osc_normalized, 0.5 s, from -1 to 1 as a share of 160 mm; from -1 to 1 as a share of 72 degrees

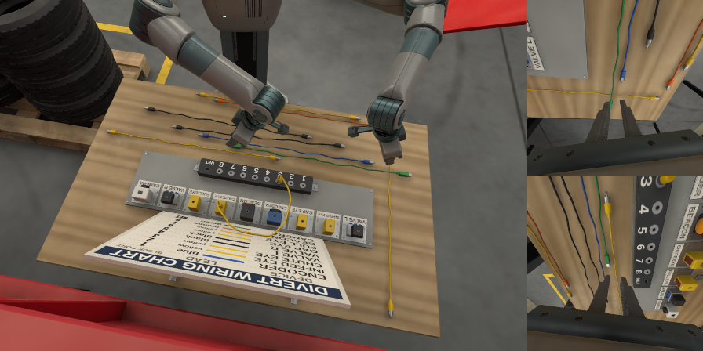R 630 -30 967, -18 -39 -90, 91 -41 0, 24. L 698 463 966, -2 42 -91, -100 -6 -1, 24. Base. Camera 1111 37 1773, -40 3 -92, 3 100 2

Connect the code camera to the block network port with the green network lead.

[-0.125, 0.058, -0.325, -0.180, 0.055, 0.113, 0.62, 0.071, 0.345, -0.323, 0.186, -0.019, -0.132, 0.63, 0.000, 0.000, 0.000]
